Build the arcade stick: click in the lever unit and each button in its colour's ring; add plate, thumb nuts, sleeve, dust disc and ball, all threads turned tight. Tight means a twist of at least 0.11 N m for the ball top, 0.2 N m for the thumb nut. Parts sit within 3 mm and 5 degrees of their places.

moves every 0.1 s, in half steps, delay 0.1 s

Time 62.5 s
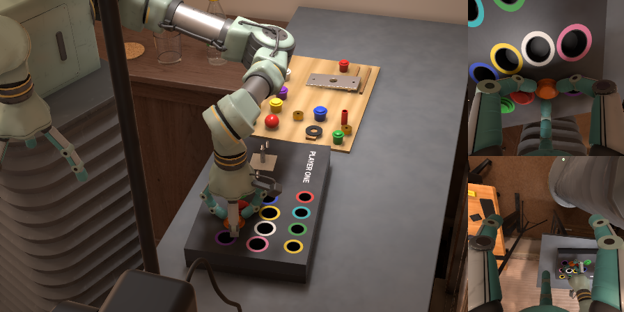C538 R409685486500600500567500574142t500418647i571541647m429541647e367641433 L490739508500600500501500400034t500526631i522488632m479488631e509684576

Lt500500501
hold
L499492502t500495500i496502500m504502500
L499480502
L497474500t500495500
Lt500501500i496502500m504502500
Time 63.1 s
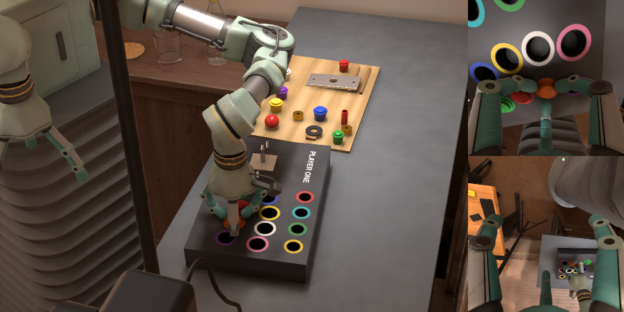C538 R409685486500600500567500574142t500418647i571541647m429541647e367641433 L490738508500600500501500400030t500523633i520488632m480488632e509684576

L499488502i496502500m504502500
Lm504502500
Li496502500m504502500
Li496502500m504503500
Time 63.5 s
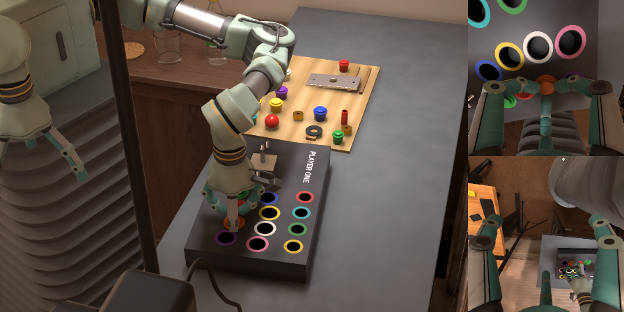C538 R409685486500600500567500574142t500418647i571541647m429541647e367641433 L490736508500600500501500400024t500524633i516491632m484491632e509682576

L499498502i496502500m504503500
L499500502i496502500m504503500
L499506502i496502500m504502500
L498514503i496503500m504502500
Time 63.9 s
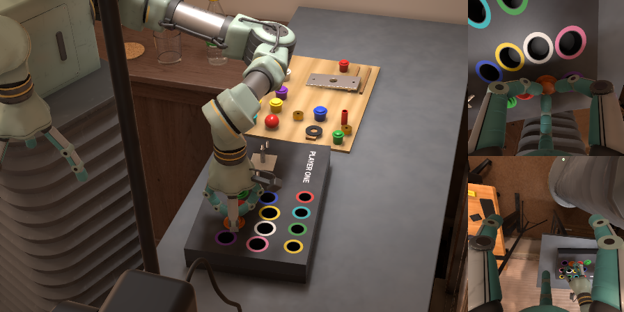C538 R409685486500600500567500574142t500418647i571541647m429541647e367641433 L490736508500600500501500400018t500524633i512493632m489494632e509682576

L498524503i496503500m504502500
L498532503i496503500m504502500
L499536502m503502501
Lm503501502
